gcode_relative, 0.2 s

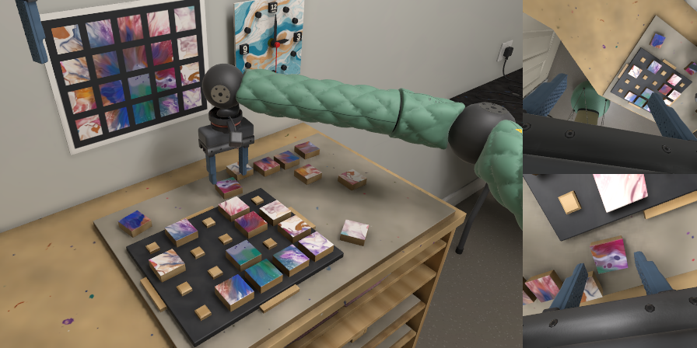R 860 -469 65, 0 1 -100, 41 91 1, 64. L 872 -67 431, 0 0 -100, 0 -100 0, 110. Camera 334 146 611, 48 -68 -56, -81 -58 1

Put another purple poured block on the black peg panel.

T1 G91 G1 X-0.9 Y0.6 Z-19.7 A-1.0 B-0.3 C0.1 S64.2
T2 G91 G1 X-0.4 Y0.1 Z0.3
